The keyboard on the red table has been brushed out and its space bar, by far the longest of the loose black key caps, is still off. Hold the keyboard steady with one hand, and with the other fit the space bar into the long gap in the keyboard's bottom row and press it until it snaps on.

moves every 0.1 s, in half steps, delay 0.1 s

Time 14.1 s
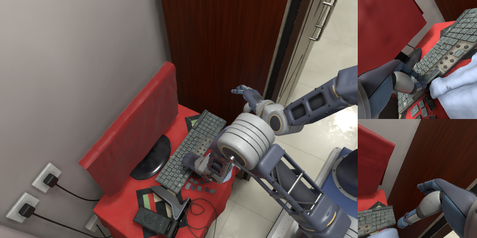C560 R530723391455586523488469594081t513490603i518589604m503590605r489590602e595624342 L488782362496599510583509444000t513469604i514455605m505462553r492464548e524659327

R473576516502466482500
R475578516502466480500
R476578518502466480500
R476578518502466482500
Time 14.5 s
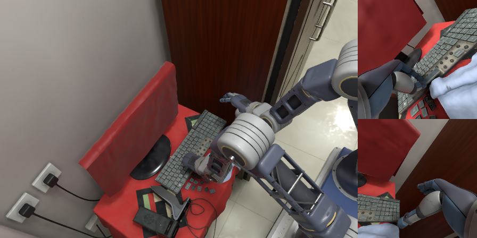C560 R523741395465593514458471586081t513490603i518589604m503590605r489590602e580632352 L488782362496599510583509444000t513469604i514455605m505462553r492464548e524659327

R476580520504468482500
R476582520504468480500
R478582520504468480500
R480578520504470482500
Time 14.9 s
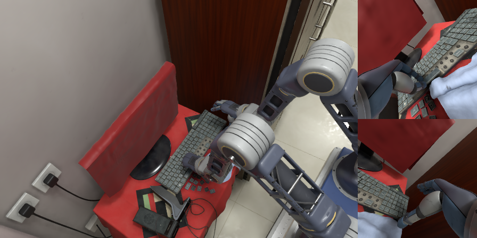C560 R518759399476597509435477572081t513490603i518589604m503590605r489590602e569643363 L488782362496599510583509444000t513469604i514455605m505462553r492464548e524659327

R485564517505476486500
R491548513505482490500
R495528507503488494500
R498514502
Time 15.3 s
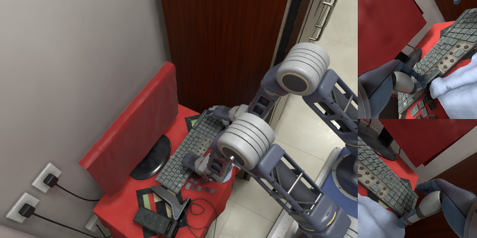C560 R515774403486599509421483558081t513490603i518589604m503590605r489590602e562654371 L488782362496599510583509444000t513469604i514455605m505462553r492464548e524659327

R500504500500498500500
hold
hold
hold
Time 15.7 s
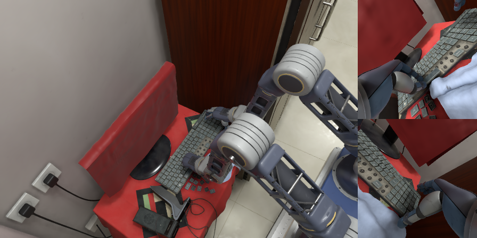C560 R514776403487599509419484556081t513490603i518589604m503590605r489590602e561656372 L488782362496599510583509444000t513469604i514455605m505462553r492464548e524659327

hold
R502496500
hold
hold
R502498498
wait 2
Rt502501500i500501500
Rt523515502i501505498m500505499r500502500
